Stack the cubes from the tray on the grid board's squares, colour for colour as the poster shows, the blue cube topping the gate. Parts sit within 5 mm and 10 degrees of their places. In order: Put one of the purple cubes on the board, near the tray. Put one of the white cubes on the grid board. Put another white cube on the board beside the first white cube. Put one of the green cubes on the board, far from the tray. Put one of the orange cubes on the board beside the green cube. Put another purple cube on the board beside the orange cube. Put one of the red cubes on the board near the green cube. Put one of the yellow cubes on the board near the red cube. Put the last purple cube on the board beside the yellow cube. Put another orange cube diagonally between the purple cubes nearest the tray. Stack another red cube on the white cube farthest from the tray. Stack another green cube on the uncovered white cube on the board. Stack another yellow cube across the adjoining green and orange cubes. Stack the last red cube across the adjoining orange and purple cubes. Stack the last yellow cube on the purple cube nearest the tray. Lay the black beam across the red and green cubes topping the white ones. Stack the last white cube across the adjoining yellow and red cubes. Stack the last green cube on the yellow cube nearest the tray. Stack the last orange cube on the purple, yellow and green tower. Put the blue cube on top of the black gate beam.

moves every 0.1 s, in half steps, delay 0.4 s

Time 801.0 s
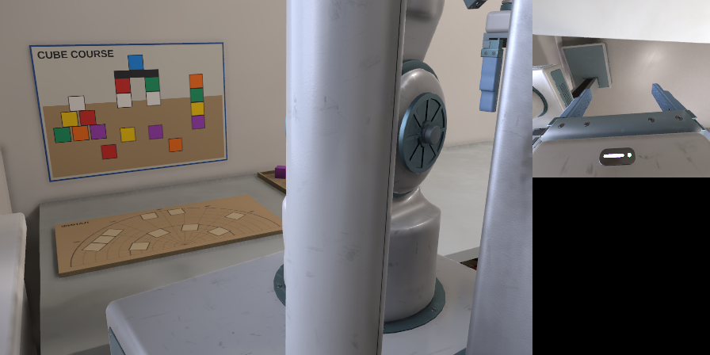C517 R588526420499600500584501554110e533425366

hold
B500500502
B499500507
B497500514
B495500523
B494500530
B493500536
R498500500 B491500542
B490500548
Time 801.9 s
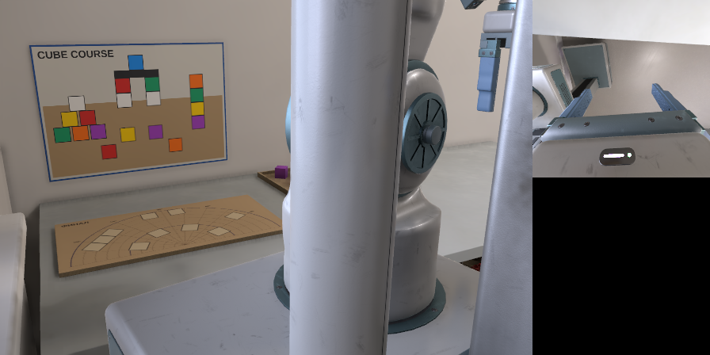C517 R586526421499600500583501556110e533425365

B489499554
B488499559
B487499564
R500500500 B486499568
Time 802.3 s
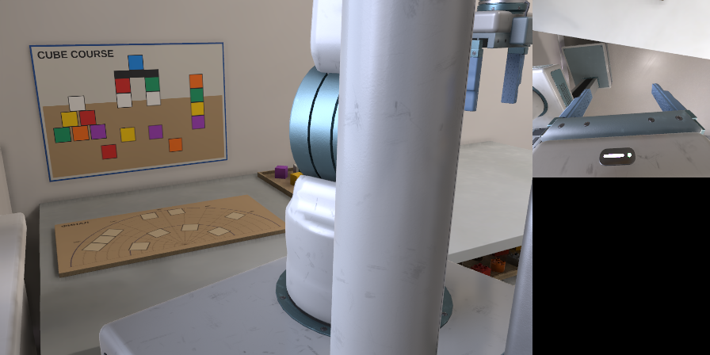C517 R578527425499600499576501565110e532425363

B485499573
B484499577
B483499580
B483499582
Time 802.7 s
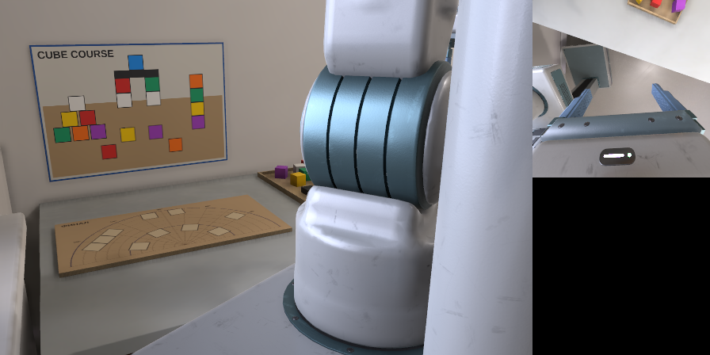C517 R566526428500600499563501577110e531425358

B482499584
R498500500 B482498586
B482498587
B483498587
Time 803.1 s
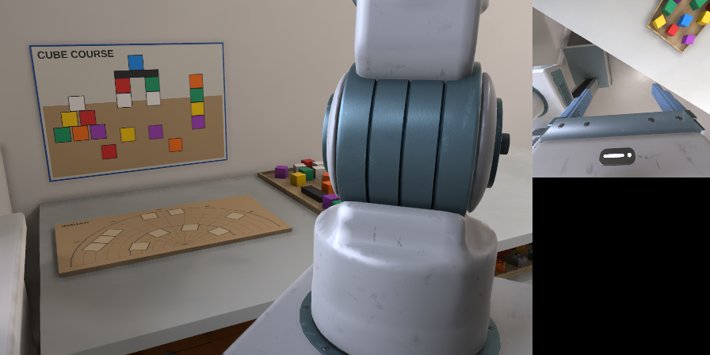C517 R549527429500600499544501590110e531425353

B483498585
B482498584
B482498582
B483498579
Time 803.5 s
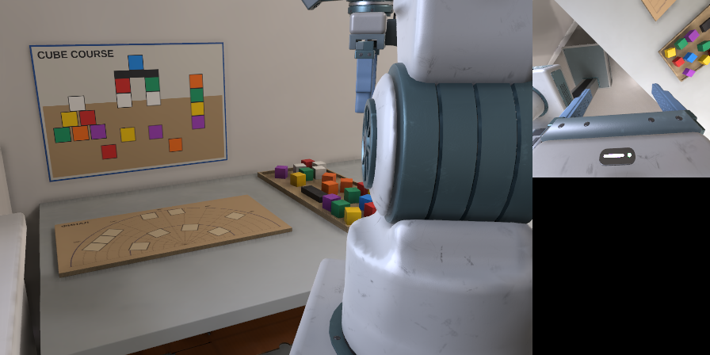C517 R531527426500600499520501598110e533425348

B485498576
B485498573
B486499569
B486499564
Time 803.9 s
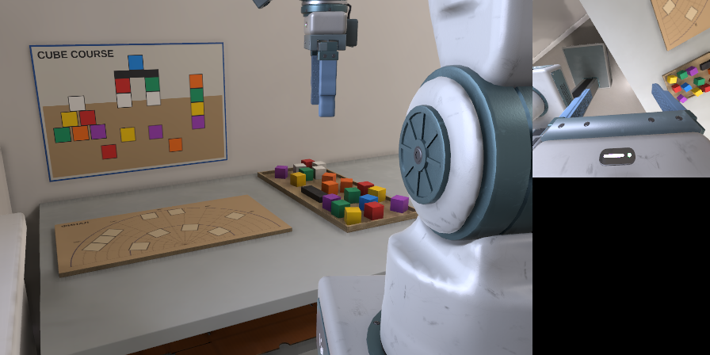C517 R515526418500600499495501600110e536425343

R500500502 B488499560
B489499556
B490499549
B491499543
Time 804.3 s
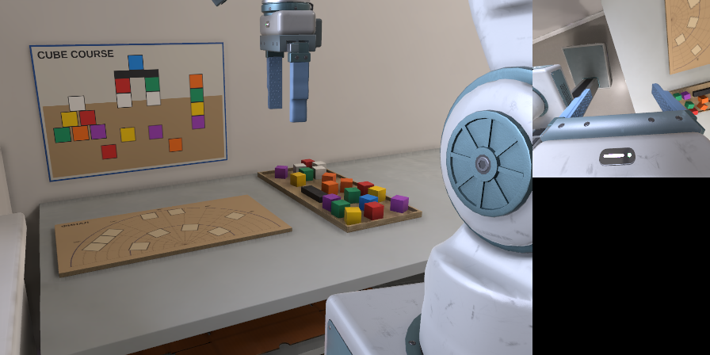C517 R503526408500600499474501596110e539425340

B492499537
R500500500 B494499531
B495499523
B497499516
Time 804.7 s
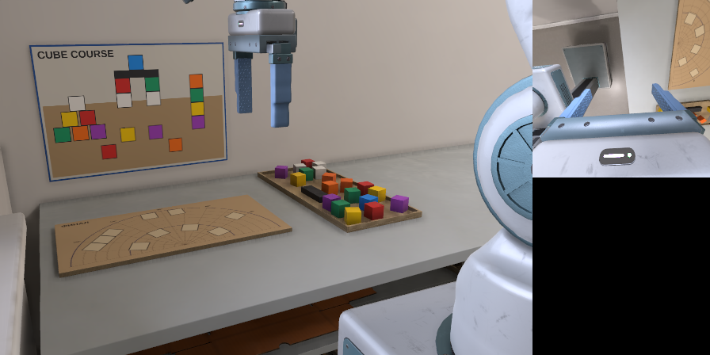C517 R495527400500600499458501591110e542425338

R502500502 B498499510
B498499502
R500500500 B489499490
B475500473
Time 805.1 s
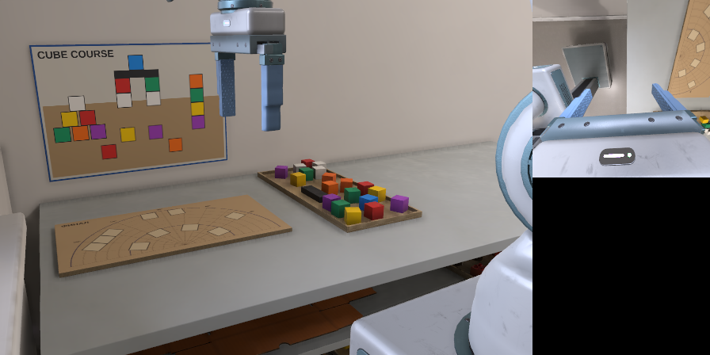C517 R492527395500600499451501587110e544425337

R505498503 B461501454
B450503438
R502500502 B443504432
B440504429
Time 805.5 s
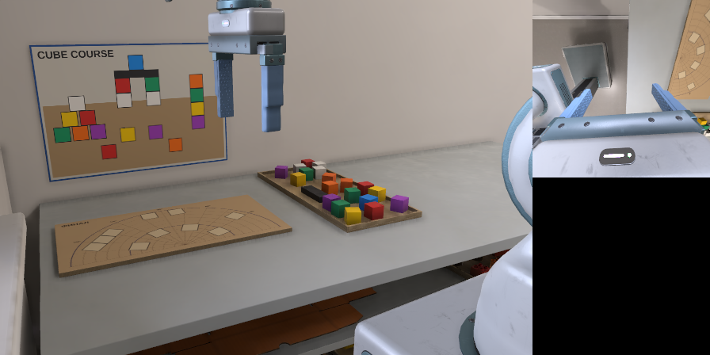C517 R494527396501600500451501587110e548425340

B440504432
B444504437
B453504446
B465503460
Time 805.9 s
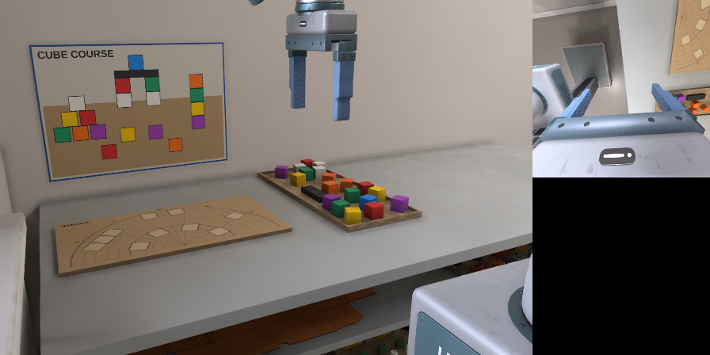C517 R526527417500600499466501594110e571425354

B479502478
B493502493
R493500497 B502502496
B505501489
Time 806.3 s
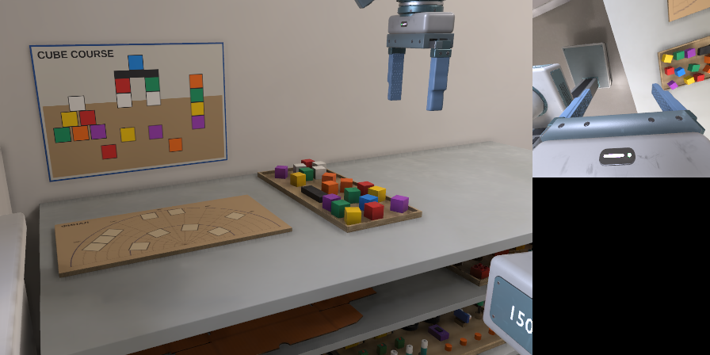C517 R562526433500600499482501598110e592425362

R500500500 B507501478
B509501468
B511501460
R500500500 B513501452
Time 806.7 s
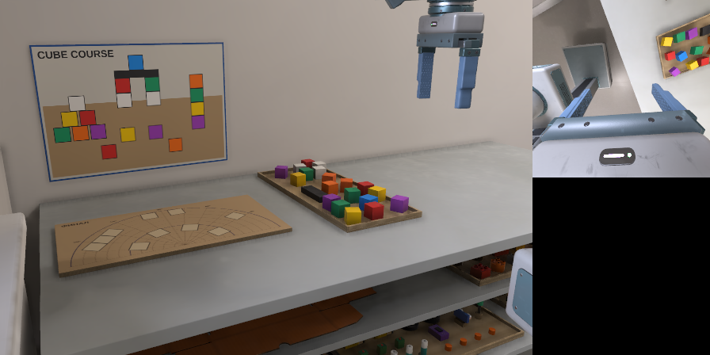C517 R566527435500600499485501599110e594425363

B516501446
B518500439
B519500431
B520500425
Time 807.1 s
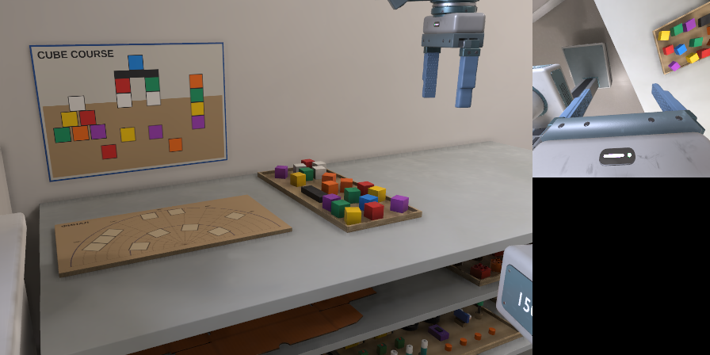C517 R571527439500600499495501600110e591425365

R502500502 B522500421
B523499416
B524499411
B525499408
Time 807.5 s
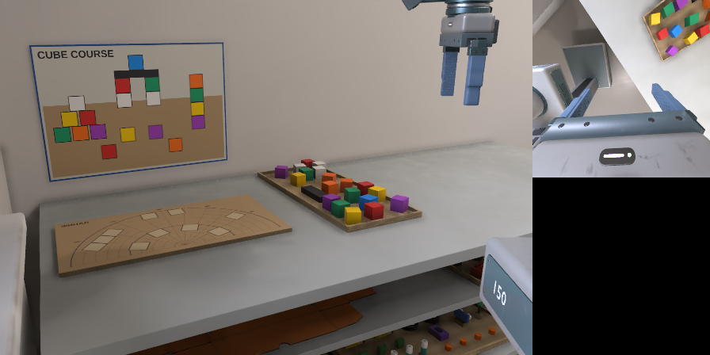C517 R580527445500600499512501599110e586425368

B526498407
B526498405
B526498406
B525498409
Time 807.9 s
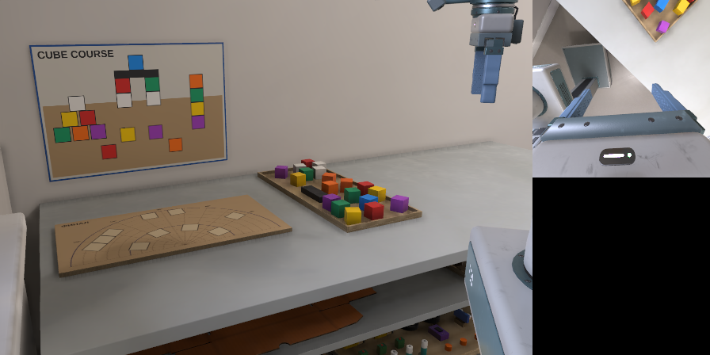C517 R593527450500600499534501594110e582425374

B525498411
B524498414
B523498417
B522498422
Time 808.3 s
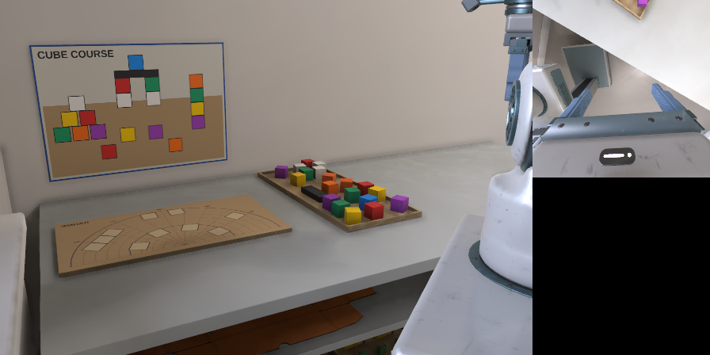C517 R608527452500600499557501582110e579425381

B521498428
B519498435
B517498442
B514498450
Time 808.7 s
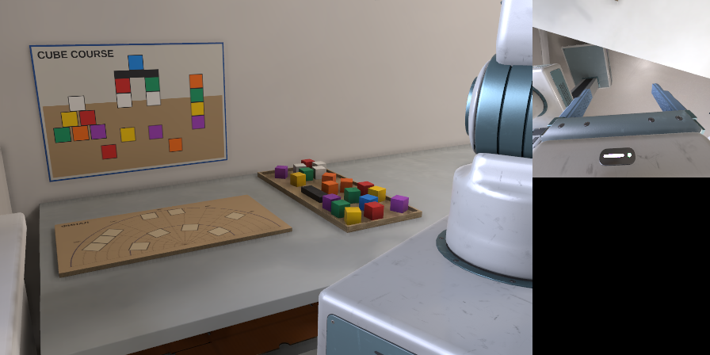C517 R623527450500600499574501567110e577425388

R498500500 B512499458
B510499466
B508499475
B506499483
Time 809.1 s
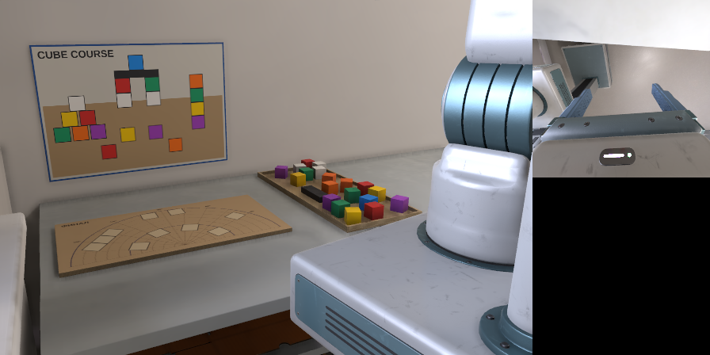C517 R633527446499600500585501552110e577425393

R500500500 B503499492
hold
hold
R485510510500498500460 B500500500
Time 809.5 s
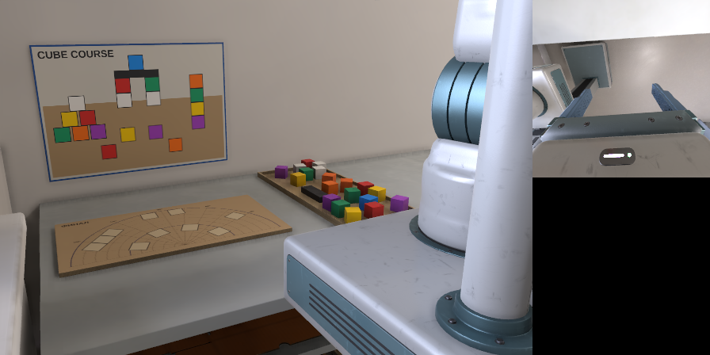C517 R638527443499600500590501544110e578425396

R469522525500494500460
R451536540500490500460
R441544548500490500467
R434550555500488500500
